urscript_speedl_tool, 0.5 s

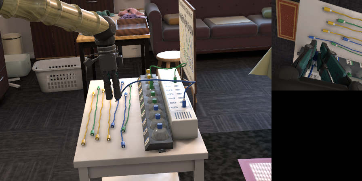R -111 527 1478, 7 99 -8, 0 8 100, 13. Base. Camera 1515, -2 33 94, 100 6 0

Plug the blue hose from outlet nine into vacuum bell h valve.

speedl(in_tool([-0.127, 0.055, 0.015, -0.02, -0.68, 0.18]), a=5)
rq_move(241)
set_base([0.000, 0.000, 0.000])
